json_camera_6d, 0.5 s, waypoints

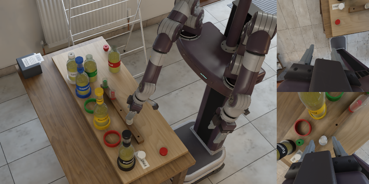R -43 102 1647, -37 55 74, 13 -76 63, 60. L 317 173 1357, -24 64 73, -17 -77 62, 60. Base. Camera 1478, 4 -64 -77
{"right": {"position": [-0.043, 0.102, 1.647], "rotation": [-0.919, -0.331, -0.215, 0.127, -0.764, 0.633], "gripper": 0.060}, "left": {"position": [0.317, 0.173, 1.357], "rotation": [-0.956, -0.020, -0.294, -0.174, -0.767, 0.618], "gripper": 0.060}, "base": [0.000, 0.000, 0.000]}

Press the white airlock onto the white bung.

{"right": {"position": [-0.044, 0.104, 1.646], "rotation": [-0.919, -0.331, -0.215, 0.125, -0.760, 0.638], "gripper": 0.060}, "left": {"position": [0.317, 0.172, 1.357], "rotation": [-0.956, -0.021, -0.294, -0.174, -0.767, 0.618], "gripper": 0.060}, "base": [0.000, 0.000, 0.000]}
